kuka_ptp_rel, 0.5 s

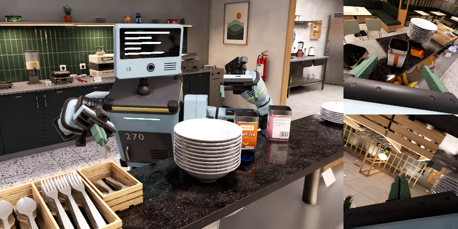R joints 118 2 -58 53 -134 39 -18, 777 56 115, 84 52 -16, -49 59 -65, 2. L joints 36 84 60 134 -91 97 39, 344 425 142, 91 4 -42, 4 -100 -1, 110. Torso joints 417. Camera 1451 343 383, -95 -15 -27, -15 99 0

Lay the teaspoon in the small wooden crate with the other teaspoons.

R: PTP_REL {A1 -0.88, A2 -9.67, A3 9.51, A4 -16.33, A5 -4.93, A6 -2.42, A7 27.01}
R: GRIP(0.4)
